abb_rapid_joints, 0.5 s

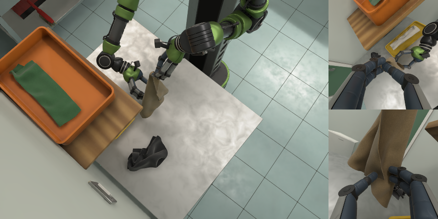R joints -10 16 41 69 -89 -62, 471 83 982, 24 97 4, 82 -22 53, 24, tips 0 -21 145, 12 20 146, -12 20 146. L joints -5 -12 141 36 -112 53, 439 122 1203, 67 -13 -73, -59 -70 -41, 0, tips 0 6 145, 12 -3 147, -12 -4 148. Torso joints 842. Base. Camera 729 413 2141, -21 -19 -96, -66 75 0
T_ROB_R: MoveAbsJ [-10.3,15.6,40.5,69.1,-88.8,-62.1], vmax, fine, tool0;
T_ROB_R: g_MoveTo 24.0;
T_ROB_R: Set_thumb [0.0,-21.1,145.5];
T_ROB_R: Set_index [11.5,19.9,146.4];
T_ROB_R: Set_middle [-11.5,20.1,146.4];
T_ROB_L: MoveAbsJ [-4.6,-12.0,140.9,35.6,-112.1,53.3], vmax, fine, tool0;
T_ROB_L: g_MoveTo 0.0;
T_ROB_L: Set_thumb [0.0,5.5,144.8];
T_ROB_L: Set_index [11.5,-3.1,147.2];
T_ROB_L: Set_middle [-11.5,-4.4,147.5];
Set_torso [842.3];
Set_base [0.0,0.0,0.0];

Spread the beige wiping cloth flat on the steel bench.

T_ROB_R: MoveAbsJ [-10.3,15.7,40.4,69.1,-88.8,-62.2], vmax, fine, tool0;
T_ROB_R: g_MoveTo 24.1;
T_ROB_R: Set_thumb [0.0,-21.2,145.8];
T_ROB_R: Set_index [11.5,19.9,146.7];
T_ROB_R: Set_middle [-11.5,20.1,146.7];
T_ROB_L: Set_thumb [0.0,-19.0,129.8];
T_ROB_L: Set_index [11.5,17.4,135.6];
T_ROB_L: Set_middle [-11.5,18.0,135.1];
Set_base [-0.1,0.0,0.0];
